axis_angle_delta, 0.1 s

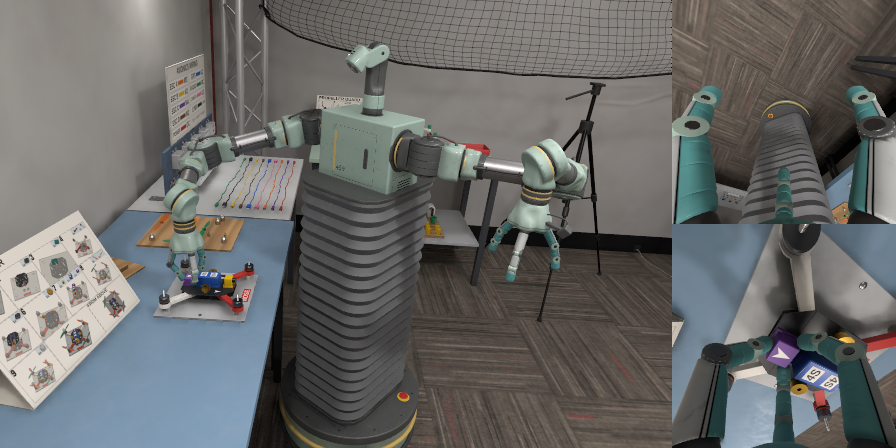R 546 -216 61, -3 5 -100, -66 75 6, 35, tips 0 -24 146, 23 12 146, -24 13 147. L 204 579 304, 0 0 -100, 99 15 0, 142, tips 0 82 147, 71 -41 147, -71 -41 147. Base. Camera 1245 873 810, -71 -57 -41, -65 76 6

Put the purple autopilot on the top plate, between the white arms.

right position: 0.0 0.0 0.0; gripper: 3.9; thumb: 0.0 -0.2 0.0; index: 0.1 0.1 0.0; middle: -0.1 0.2 0.0
left position: 0.0 0.0 0.0
base: 0.0 0.0 0.0
